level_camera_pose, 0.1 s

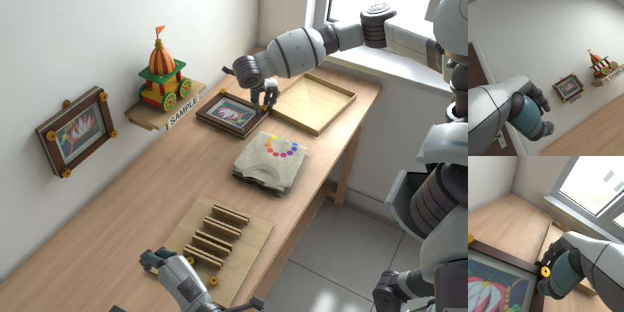R 97 1057 1326, 0 100 1, 69 -1 73, 37, tips 21 30 153, 33 87 155, 9 86 154. L -172 865 517, -56 64 53, 46 77 -44, 24, tips 21 -35 153, 30 -80 155, 6 -80 155. Base. Camera 1112, -1 71 71, 100 1 0
R524764581500600501569499573037t500500500i500500500m500500500 L457716379444564553546577456024t500500500i500500500m500500500 B500500500

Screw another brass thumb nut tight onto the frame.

R525764581500600500527500596037t500499500
